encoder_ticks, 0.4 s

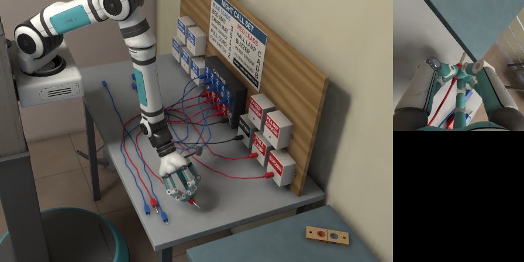R joints 47 52 119 30 -38 102, 391 -462 71, 22 -68 -70, -97 -9 -22, 8, tips 0 -11 140, 5 -2 137, 7 8 140, -3 14 142, -12 -10 142. Torso joints 791. Base. Camera -97 -1507 1201, 35 72 -60, 92 -40 5
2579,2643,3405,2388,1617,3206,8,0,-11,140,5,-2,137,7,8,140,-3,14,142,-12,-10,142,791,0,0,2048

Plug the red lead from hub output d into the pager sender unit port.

2585,2569,3467,2292,1628,3229,0,0,-5,136,-3,1,131,-2,-2,130,1,-5,129,4,4,129,791,0,0,2048
